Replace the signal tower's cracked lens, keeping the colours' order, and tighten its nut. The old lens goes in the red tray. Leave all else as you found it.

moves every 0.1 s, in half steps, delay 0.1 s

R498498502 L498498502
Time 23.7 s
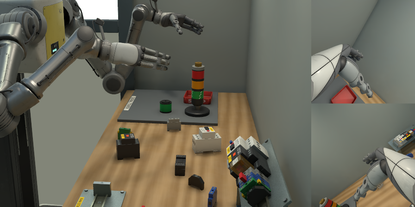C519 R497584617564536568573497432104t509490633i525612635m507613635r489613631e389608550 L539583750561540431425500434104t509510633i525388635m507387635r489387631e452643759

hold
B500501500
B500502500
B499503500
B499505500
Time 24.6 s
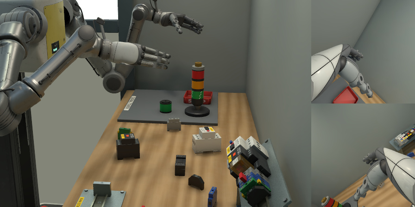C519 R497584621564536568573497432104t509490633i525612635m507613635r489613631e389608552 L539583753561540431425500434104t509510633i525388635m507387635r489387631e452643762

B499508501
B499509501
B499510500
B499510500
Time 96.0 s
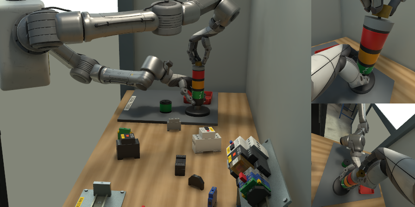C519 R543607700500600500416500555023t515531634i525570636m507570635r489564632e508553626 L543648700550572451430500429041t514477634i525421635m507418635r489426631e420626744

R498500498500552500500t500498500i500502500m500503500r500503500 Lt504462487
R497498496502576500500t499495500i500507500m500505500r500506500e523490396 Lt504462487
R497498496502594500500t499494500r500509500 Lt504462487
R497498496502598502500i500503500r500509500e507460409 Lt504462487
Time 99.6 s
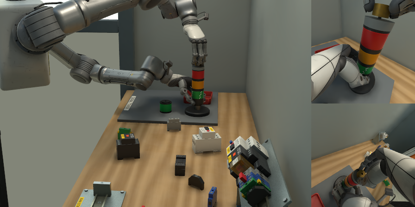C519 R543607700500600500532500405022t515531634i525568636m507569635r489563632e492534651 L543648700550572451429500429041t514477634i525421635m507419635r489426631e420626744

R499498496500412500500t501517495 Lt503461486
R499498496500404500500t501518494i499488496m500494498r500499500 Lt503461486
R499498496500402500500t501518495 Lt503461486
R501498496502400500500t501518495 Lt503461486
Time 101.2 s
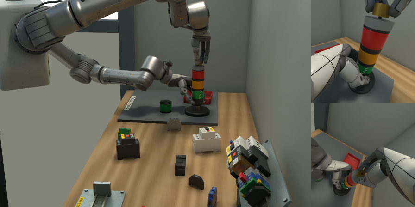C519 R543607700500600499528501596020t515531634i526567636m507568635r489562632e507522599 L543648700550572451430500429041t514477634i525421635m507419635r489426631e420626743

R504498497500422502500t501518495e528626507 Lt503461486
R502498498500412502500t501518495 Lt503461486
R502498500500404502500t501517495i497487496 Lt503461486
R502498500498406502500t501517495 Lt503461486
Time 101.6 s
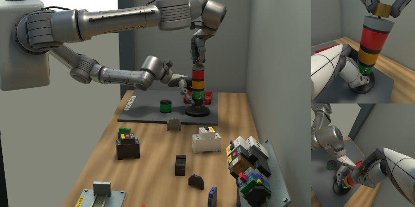C519 R543607700501600500471500596020t515532634i526567636m507569635r489562632e513545600 L543648699550572451430500429041t514477634i525421635m507419635r489426631e420626744

R500500500498418502500t501517495 Lt503462486
R498498500498438500500t501516495 Lt503462486
R498492498498468500500t501516495e480496567 Lt503462487
R498486498t501516495 Lt503462487
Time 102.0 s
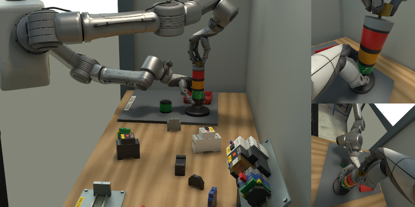C519 R543607700500600500420500560020t516532634i526567636m507569635r489562632e510553620 L543648700550572451429500429041t514477634i525421635m507419635r489426631e420626744

R499484496t501517495 Lt503462487
R497488496500500500500t501517495 Lt503462487
Rt501517495 Lt503462487
R498496498t501517495 Lt503462487
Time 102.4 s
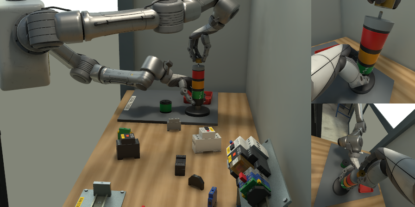C519 R543604700500600500419500558020t515532634i525567636m507569635r489562632e509551623 L543648700550572451429500429041t514477634i525421635m507419635r489426631e420626744

Rt501517495 Lt503462487
Rt501517495 Lt503462487
Rt501517495 Lt503462487
Rt501517495 Lt503462487
R496500499t501517495 Lt503462487
Rt501517495 Lt503462487
R496498499t501517495 Lt503462487
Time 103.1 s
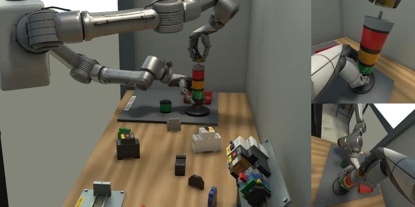C519 R543604700500600500419500558020t515532634i525567636m507569635r489562632e509551623 L543648700550572451429500429041t514477634i525421635m507419635r489426631e420626744

Rt501517495 Lt503462487
Rt501517495 Lt502462487
Rt501517495 Lt502465489i498524493m500514496
R498482498t501517495 L498508500t500484497i499511498m500507499
R499462496500502500500t501517495 L496504501t500501500i499500500m499500500
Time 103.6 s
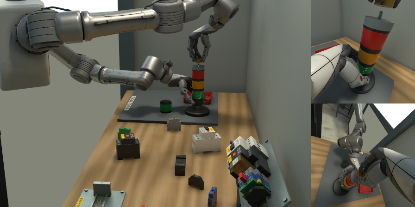C519 R543604700500600500419500558020t515532634i525567636m507569635r489562632e509551623 L543648700550572451430500429041t514477634i526421635m507419635r489426631e420626744

R501452484500512500500t501517495 L496498501i499499500m500499500r500499500
R503452465500524500500t501517495 L496496501
R505462452500530500500t501517495e515478428 L496492499t500499500i500499500m500499500r500498500
R507476450500534500500t501517495e510480423 Lt500501500i500499500m500498500r500497500
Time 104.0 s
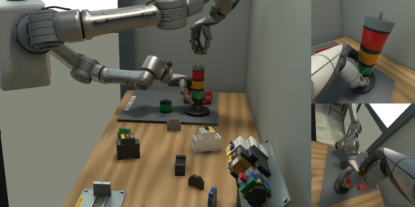C519 R544594695500600500427500568020t515532634i525567636m507569635r489562632e511546615 L543648700549572451430500429046t514480634i525419636m507417636r489425631e420626744

R507486452500534500500t501517495e506488426 Lt499505500i500495500m500494500r500493500
R505490452500534502500t501517495e502492428 Lt499508500i500491500m500492500r500487500
R507492452502534502500t501517495e501492431 L498482500t499509500i500490500m500492500r500487500
R507490452502534500500t501517495e497486433 L498458500t499505500i500496500m500496500
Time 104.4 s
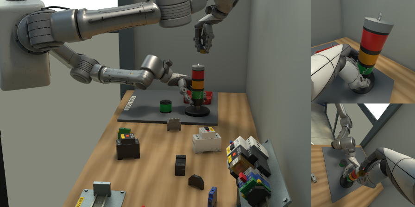C519 R546591684500600500447500585020t515532634i525567636m507569635r489562632e512542596 L542647700549572451430500429059t513486634i525411636m507410636r489414631e420626744

R507490452500534500500t501517495m500495499 L498436500m500499500
R507490452500534500500t501517495 L498422500m500502500
R507490454500534500500t501517495 L498430500e523466516
R507490454500532500500t501517495 L498448498
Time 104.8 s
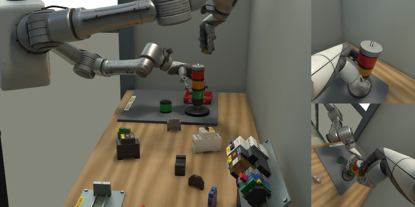C519 R549590675500600500468500595020t515532634i525567636m507569636r489562632e510538580 L543635700550572451430500429065t512489634i525409636m507408636r489409631e423621747

R505488454500532500500t501517495m500495498 L498470500
R507490454500534500500t501517495
R506490456500532500500t501517495
R505490460500528500500t501517495
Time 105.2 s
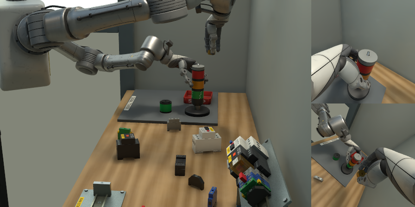C519 R551588663500600500496500600020t515532634i525567636m507569636r489562632e506534567 L543628700549572451430500429064t512489634i525409636m507409636r489409631e425618748

R505490471500522500500t500517495e487486476
R502494479500516500500t500517495e491488487
R498496490500510498500t500517495
Rt500517495
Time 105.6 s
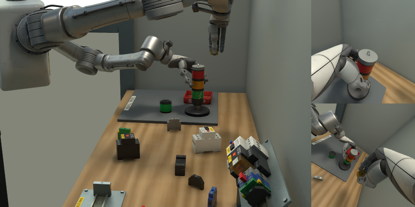C519 R553587657500600500512500599020t515532634i525567636m507569636r489562632e503531559 L543628700549572451430500429064t512489634i525409636m507409636r489409631e425618748

Rt500517495
Rt500517495
R498498500t500517495
Rt500517495
Rt500517495 Lt500498500i500502500m500503500r500502500
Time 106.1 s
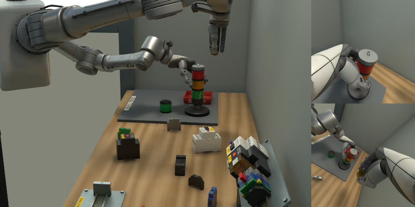C519 R553587657500600500513500599020t515532634i525567636m507569636r489562632e502531559 L543628700549572451430500429064t512489634i525409636m507409636r489409631e425618748

Rt500517495 Lt501495500i500504500m500505500r500505500
Rt500517495 Li500504500m500505500
Rt500517495 Lt501496500i500505500m500506500r500505500
Rt500517495 Lt501496500i500505500m500506500r500505500
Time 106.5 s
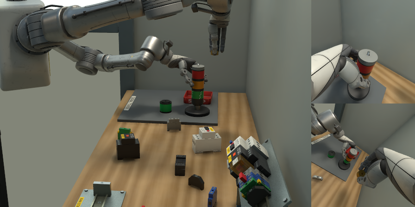C519 R553587657500600500513500599020t515532634i525567636m507569636r489562632e502531559 L543628700549572451430500429055t513485634i525413636m507414636r489414631e425618748

Rt500517495 Lt501496500i500505500m500506500r500505500
Rt500517495 Lt501496500i500506499m500501499r500505500
Rt500517495 Lt501496500i500506499r500505500
Rt500517495 Lt500501500i500505500r500505500
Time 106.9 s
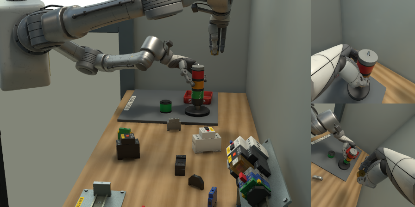C519 R553587657500600500513500599020t515532634i525567636m507569636r489562632e502531559 L543628700549572451430500429046t513481634i525420635m507418635r489420631e425618748

Rt500517495 Lt500496500i499502500m500503500
Rt500517495 Lt501489498i499505499m500504499
Rt500517495 Lt501483497i499509498m500506499
Rt500517495 L496490501t501484497
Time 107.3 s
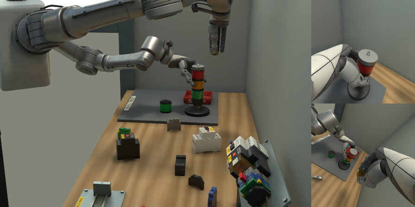C519 R553587657500600500513500599020t515532634i525567636m507569636r489562632e502531559 L543628700549572451430500429043t514479634i525421635m507419635r489424631e425618748

Rt500517495 L496470501t501483497i499510498m500507499r500503499
Rt500517495 L496446501t501484497
Rt500517495 L496424501t501484497e524462510
Rt500517495 L496408501t501483497e529450513
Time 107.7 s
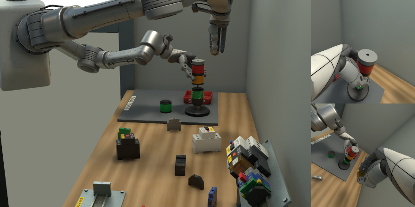C519 R553587657500600500513500599020t515532634i525567636m507569636r489562632e502531559 L543623700549572451430500429043t514479634i525421635m507419635r489424631e427616749

Rt500517495 L496404501t501483497e531448510
Rt500517495 L489412498500504500500t501483497e525454512
Rt500517495 L469430488500514500500t500483497e508466521
Rt500517495 L447458478500522502500t500483496e489484527
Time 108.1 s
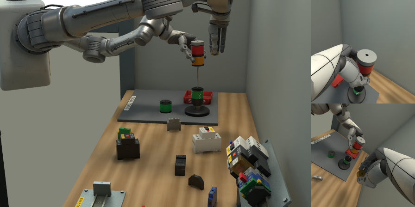C519 R553587657500600500513500599020t515532634i525567636m507569636r489562632e502531559 L541601699548572450428500431042t514479634i525422635m507419635r489425631e432605752

R494496501500500500500t500517495 L436498474502530502500t500483496e471506530
Rt500517495i498488496 L438538475502534500500t500483496e457524529
Rt500517495 L451570481500534500500t500483497e450536524
Rt500517495 L460588483500532502500t500483497e449536520
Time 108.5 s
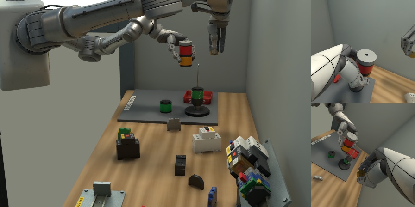C519 R553587657500600500513500599020t515532634i525567636m507569636r489562632e502531559 L529604693536573442414501448042t514479634i525422635m507419635r489425631e426606758

Rt500516495 L465596486500532502500t500483497e452534517
Rt500516495m500494497 L467596486500532500500t500483496e456530515
Rt500517495 L467596488500530500500t500483496e460524512
Rt500517495 L467594488500530500500t500483497r500501500e467516510
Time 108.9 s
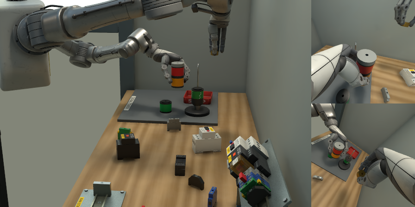C519 R553587657500600500513500599020t515531634i525567636m507568635r489562632e502531559 L521625689520574436405501470042t514479634i525422635m507419635r489425631e416613762

Rt499513497i498490497m500496499 L469588488500528502500t500483497e478508510
Rt499512497i499491497m500497499 L473578489500524502500t500483497e485504507
Rt499512497 L480556494500518500500t500483497e493500505
Rt499512497 L485534497500510500500t500483497r500502500e497498505
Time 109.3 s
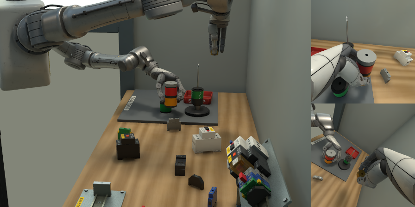C519 R553587657500600500513500599020t515531634i526567636m507568635r489562632e502531559 L515644686507574433401500490042t514479634i525422635m507419635r489425631e410616764

Rt499512497 L492514500502504500500t499483497
Rt499512497 Lt499483497
Rt499513497 L498496500500500500500t499483497
Rt499513497 Lt499483497i500509499
Rt499513497 Lt499483497
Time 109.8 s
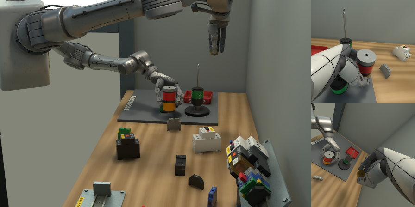C519 R553587657500600500513500599020t515531634i526566636m507568635r489562632e502531559 L514647686505574433400500493042t514479634i525422635m507420635r489425631e410616765

Rt499513497 L496502501t499483497
Rt499513497 L498520498504500499500t499483496
Rt499513497 L498534498506500499500t499483496
Rt499513497 L498532498504500499500t499483497
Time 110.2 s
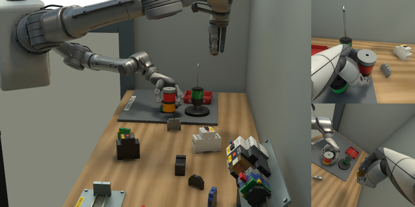C519 R553587657500600500513500599020t515531635i526566636m507568635r489562632e502531559 L514649686505575434400500493042t514479634i526422636m507420635r489425631e409617764

Rt499513497 L498522500t499483497
Rt499513497 Lt499483497
Rt499513497 L496500501t499483497
Rt499513496 Lt499483497
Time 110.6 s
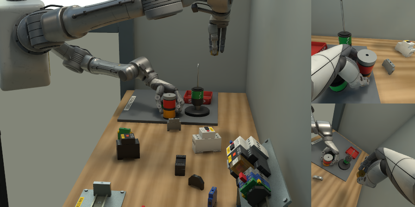C519 R553587657500600500513500599020t515531635i526566636m507568635r489562632e502531559 L514654686505576435400500493042t514479634i526422636m507420635r489425631e409619762

Rt500513496 Lt499483497m499507498
Rt500513497 Lt499489498i499505499m500505499
Rt499513497 L498498500t500497500i500501500m500501500r500501500
Rt500513497 Lt500501500i500499500m500499500r500499500
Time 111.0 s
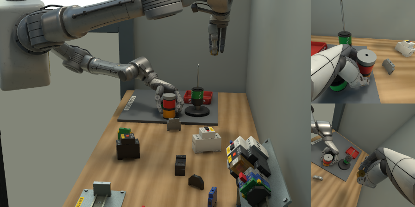C519 R553587657500600500513500599020t515531634i526567636m507568635r489562632e502531559 L514654686505576436400500493043t514480634i525422636m506420635r489425631e409619762

Rt500513497 Lm500499500
Rt500513497 Li500499500m500499500r500498500
Rt500513497 Lt500501500i500499500m500499500r500498500
Rt500513497 Lt500503500i500496500m500496500r500496500
Rt500513496 Lt499507500i500491500m500493500r500490500
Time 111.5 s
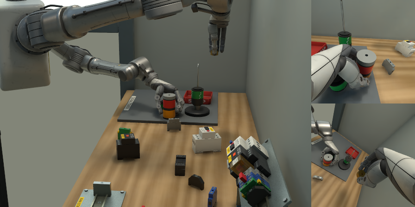C519 R553587657500600500513500599020t515531635i526566636m507568635r489562632e502531559 L514654686505576436400500493047t513482634i526420636m506418636r489423631e409619762

Rt500513496 Lt499507500i500490500m500492500r500487500
Rt500513497 Li499493500m500495500
Rt500513497
Rt500513497
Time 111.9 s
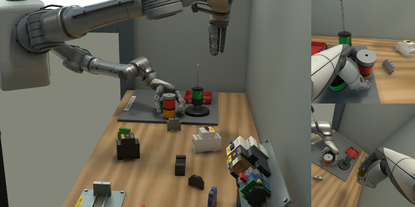C519 R553587657500600500513500599020t515531635i526567636m507568635r489562632e502531559 L514654686505576436400500493064t512489634i525410636m507409636r489410631e409619762

Rt500513497 L497494505
Rt500513497 L495476517
Rt500513497 L494458534
Rt500513496 L495442548500498500500
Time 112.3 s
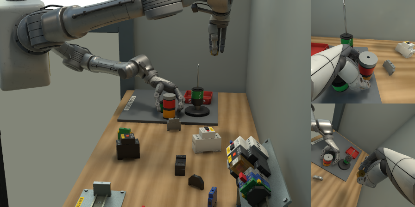C519 R553587657500600500513500599020t515531635i526567636m507568635r489562632e502531559 L514652687505576436400500493064t512489634i525409636m507409636r489409631e409618764

Rt500513496 L496436552500492500500
Rt500513496 L500438543502482500500
Rt500513497 L506450529502472502500
Rt500513497 L512462520503466504500
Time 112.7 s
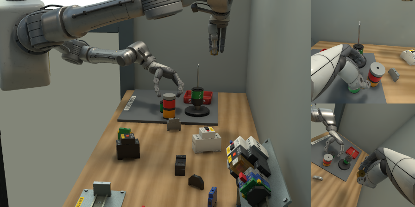C519 R553587657500600500513500599020t515531634i526567636m507569635r489562632e502531559 L514638698511577437402500483064t512489634i525409636m507409636r489409631e406611770

Rt500513497 L521470514505464503500
Rt500513497 L529470513504464501500e529510472
Rt500513497 L535470512504464501500
Rt500513497 L541470512504464501500
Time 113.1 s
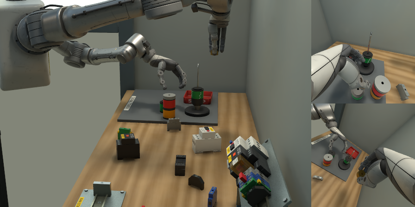C519 R553587657500600500513500599020t515531635i526567636m507568635r489562632e502531559 L520631703526579444410499457064t512489634i525409636m507409636r489409631e409614766

Rt500513496 L547472511504464501500
Rt500513496 L549474511504466501500
Rt500513496 L545476510502472500500
Rt500513497 L532482508502480500500
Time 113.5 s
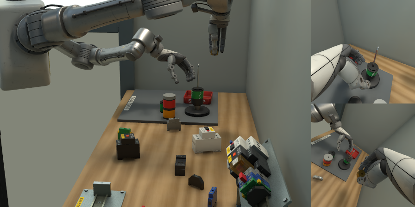C519 R553587657500600500513500599020t515531634i526567636m507569635r489562632e503531559 L531626706538581454424499435064t512489634i525409636m507409636r489409631e419614758

Rt500513497 L520488506502486500500
Rt500513497 L509494502502492500500
Rt500513497
Rt500513497
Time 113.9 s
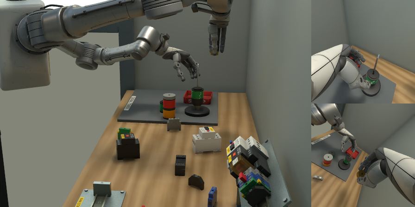C519 R553587657500600500513500599020t515531634i526567636m507568635r489562632e502531559 L535624707542581459430500429064t512489634i525409636m507409636r489409631e424613754

Rt500513496
Rt500513496i498491497 L500504498
Rt500513496 L508520490e506502491
Rt500513497 L517536482
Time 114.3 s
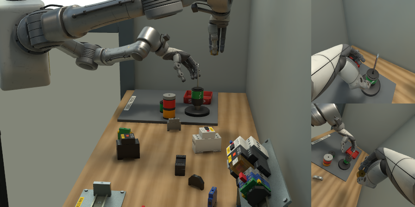C519 R553587657500600500513500599020t515531634i526567636m507569635r489562632e502531559 L536625706542581459430500429064t512489634i525409636m507409636r489409631e425614753

Rt500513497 L522546477
Rt500513497 L522550475
Rt501513497 L518540478
Rt501513497 L511526486
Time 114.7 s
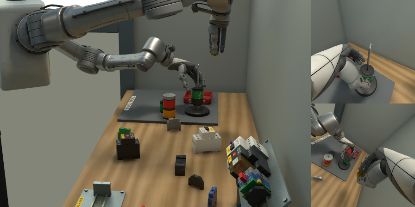C519 R553587657500600500513500599020t515531634i526567636m507568635r489562632e502531559 L541634702541581459430500429064t512489634i525409636m507409636r489409631e427617748

Rt501513496 L503512493
Rt501513496
Rt501513496
Rt501513497
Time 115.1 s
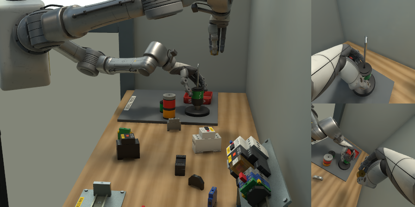C519 R553587657500600500513500599020t515531634i526567636m507568635r489562632e502531559 L543638700542581459430500429064t512489634i525409636m507409636r489409631e427618745

Rt501513497 Lt501496500i500502500m500503500r500502500
Rt501513497 Lt501493500i500504500m500505500r500505500
Rt501513497 Li500504500m500505500r500505500
Rt501513497 Lt501496500i500504500m500506500r500505500
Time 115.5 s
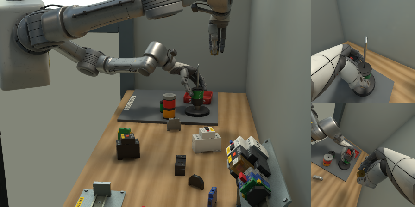C519 R553587657500600500513500599020t515531634i526567636m507568635r489562632e502531559 L543638700542581459430500429058t513486634i525411636m507412636r489411631e427618745

Rt501513497 Lt501496500i500505500m500506500r500505500
Rt501513497 Li500505500m500506500r500505500
Rt501513496 Lt501497500i500506500m500506500r500505500
Rt501513496 Lt500501500i500506500m500501500r500505500
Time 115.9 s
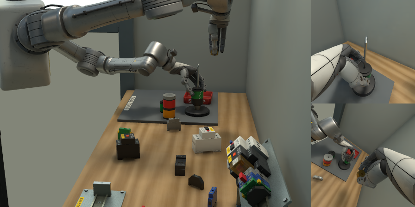C519 R553587657500600500513500599020t515531634i526567636m507568635r489562632e502531559 L543638700542581459430500429047t513481634i525418636m507419636r489419632e427618745

Rt501513497 Li500506500m500500499r500505500
Rt501513497 Lt500495499i500503499m500503498r500505500
Rt501513497 Lt501488498i500506498m500506498
Rt501513497 Lt501482497i499509498m500507499
